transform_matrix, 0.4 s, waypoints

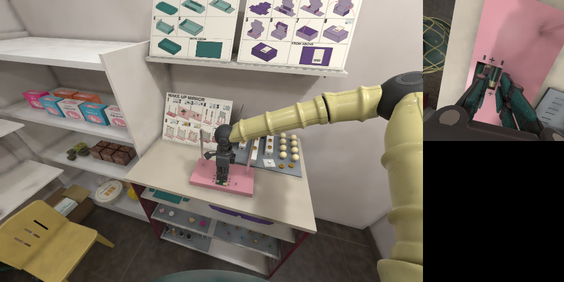R 647 -21 63, 1 0 -100, 98 -19 1, 21. Base. Camera 137 4 676, 78 4 -63, 5 -100 0
matrix: 0.185 0.983 0.008 0.647 0.983 -0.185 0.002 -0.021 0.004 0.008 -1.000 0.063; gripper: 0.021
base: 0.000 0.000 0.000

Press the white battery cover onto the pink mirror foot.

matrix: 0.186 0.982 0.001 0.591 0.982 -0.186 0.002 -0.063 0.002 0.001 -1.000 0.063
